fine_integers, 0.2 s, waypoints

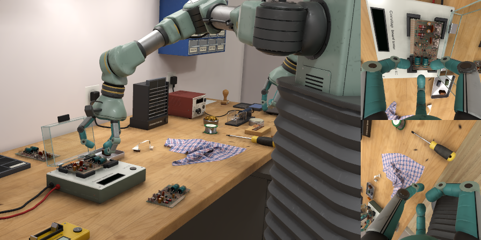R 521 -1 920, 36 29 -89, -68 -57 -46, 9, tips 0 0 147, 16 9 109, -16 10 108. L 348 551 848, 0 17 -98, 18 97 17, 38, tips 0 29 133, 28 -16 133, -17 -9 132. Camera -817 650 1215, 94 -25 -23, -25 -97 4
52076,-84,92037,-24441,11409,-2850,929,0,12,14677,1648,929,10873,-1629,957,10781,34791,55141,84757,-2747,-31062,-2721,3787,0,2949,13273,2802,-1561,13341,-1704,-891,13220

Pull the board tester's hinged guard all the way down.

52080,-91,92035,-24433,11408,-2848,957,0,-11,14690,1660,930,10865,-1636,968,10857,33613,54338,89241,-1330,-31264,-2161,2582,0,2149,13221,1959,-1082,13245,-1720,-1000,13280
